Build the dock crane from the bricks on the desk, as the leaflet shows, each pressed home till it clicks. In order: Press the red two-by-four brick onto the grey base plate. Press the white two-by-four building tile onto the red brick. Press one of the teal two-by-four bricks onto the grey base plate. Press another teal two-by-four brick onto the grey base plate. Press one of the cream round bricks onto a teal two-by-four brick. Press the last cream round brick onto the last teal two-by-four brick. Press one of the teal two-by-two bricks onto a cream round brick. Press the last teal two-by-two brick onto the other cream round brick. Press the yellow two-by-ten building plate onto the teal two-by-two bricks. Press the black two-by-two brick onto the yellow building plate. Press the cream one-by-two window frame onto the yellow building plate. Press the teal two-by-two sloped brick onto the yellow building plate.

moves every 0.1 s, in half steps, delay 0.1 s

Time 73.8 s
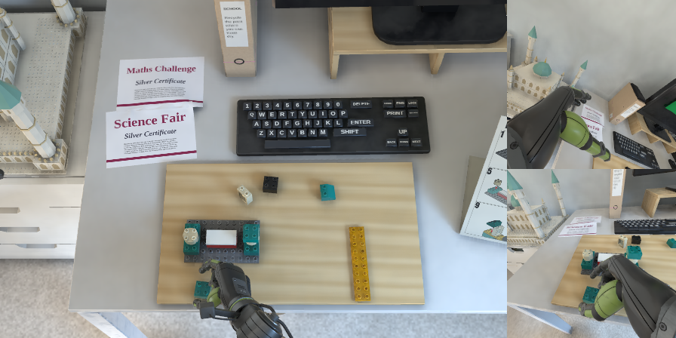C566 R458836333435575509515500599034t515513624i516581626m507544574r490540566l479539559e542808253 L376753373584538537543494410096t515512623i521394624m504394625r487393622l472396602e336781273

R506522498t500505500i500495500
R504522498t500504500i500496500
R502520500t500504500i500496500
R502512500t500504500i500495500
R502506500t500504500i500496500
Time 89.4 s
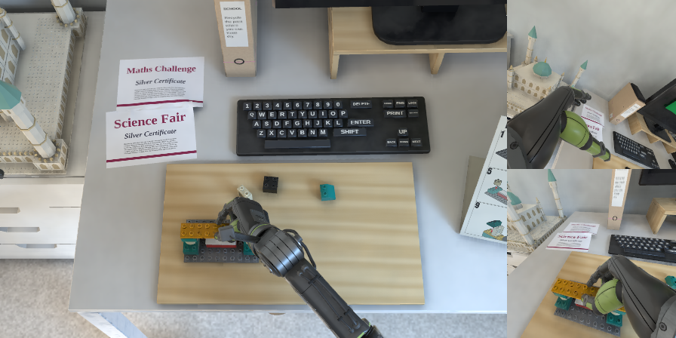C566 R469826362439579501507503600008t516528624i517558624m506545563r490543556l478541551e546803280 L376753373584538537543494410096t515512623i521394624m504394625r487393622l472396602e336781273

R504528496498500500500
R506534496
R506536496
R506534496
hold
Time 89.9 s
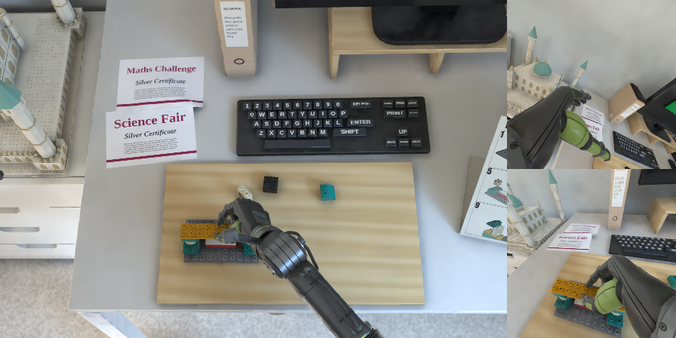C566 R469827362438578502506502600009t517527624i518557624m506545563r490543556l478541551e547803279 L376753373584538537543494410096t515512623i521394624m504394625r487393622l472396602e336781273

hold
R502520496i500491497
R500510496t498506498i499498499m500499503r500499502l500499501
R498502496t498495500i498512501m500499506r500499503l501499505
R500496496t498487500i497521501m500499509r500498508l501497506
R500482496t499484501i498523502m500500505r500499505l501499506
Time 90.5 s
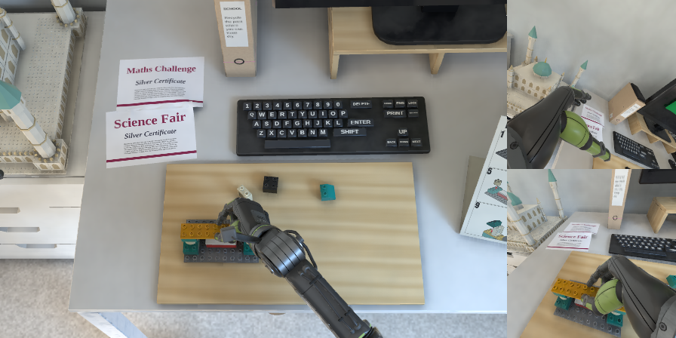C566 R469827362439579501506504600008t516528624i517559624m506544566r490542558l478540552e546803280 L376753373584538537543494410096t515512623i521394624m504394625r487393622l472396602e336781273

R504466502t499488500i499513500
R523466523502500502500t500496500i500504500m500500503r500500502l500500503
R544476546502502504500
R559496563502504506500r500500502l500500501
R565512571504506508500m500500501
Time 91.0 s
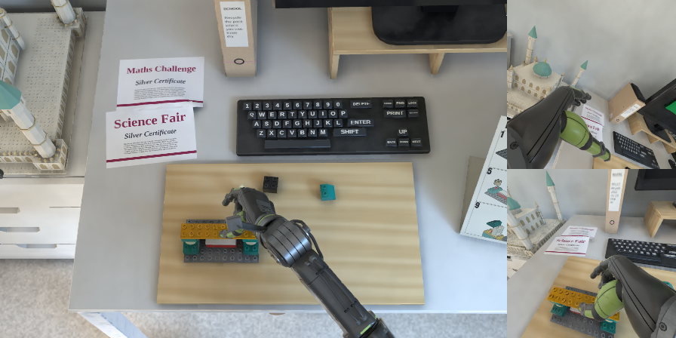C566 R473822367438579502507504600034t515513624i515581625m506543573r490541564l479539559e548800283 L376753373584538537543494410096t515512623i521394624m504394625r487393622l472396602e336781273

R568524575504506508500r500499501e517478521
R563532569504506508500e511480524
R559538563504506506500r500499501
R551544554504504506500
R534542538502504504500
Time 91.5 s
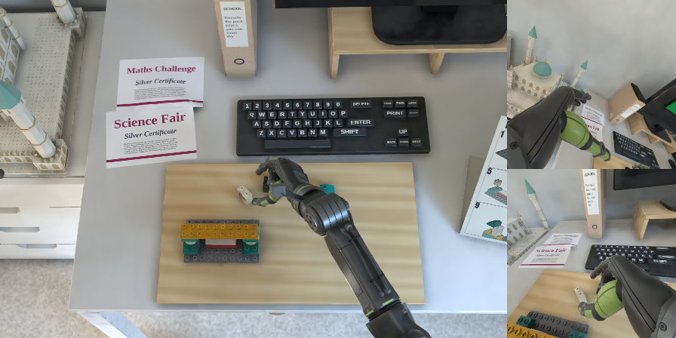C566 R490829386434574507512501599034t515513624i515581625m506543574r490540566l479539560e552795289 L376753373584538537543494410096t515512623i521394624m504394625r487393622l472396602e336781273

R521536521
R508518506
hold
hold
hold
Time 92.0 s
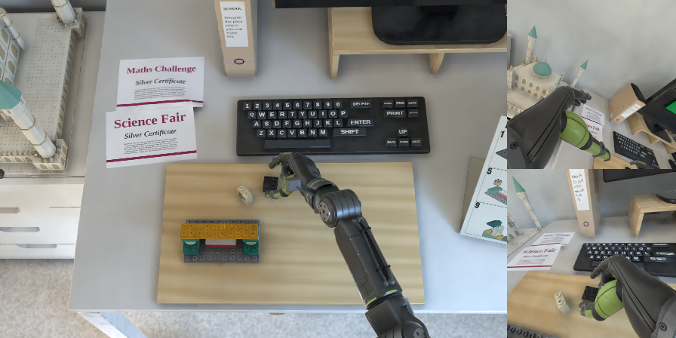C566 R495836392432573509513500599034t515513624i515581625m506543574r490540566l479539560e550795292 L376753373584538537543494410096t515512623i521394624m504394625r487393622l472396602e336781273

hold
hold
R500498498
hold
R500498498
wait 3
R502506500t500505500i500495500
R502514500
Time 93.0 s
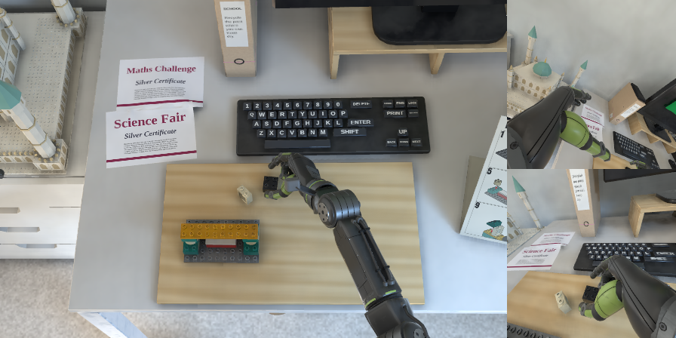C566 R495836392433573509513500599034t515513624i515580625m506543574r490540566l479539560e550795292 L376753373584538537543494410096t515512623i521394624m504394625r487393622l472396602e336781273

R502520500t500505500i500495500
R504522498t500504500i500495500
R502518498t500504500i500495500
R502512498t500504500i500495500
Rt500504500i500495500
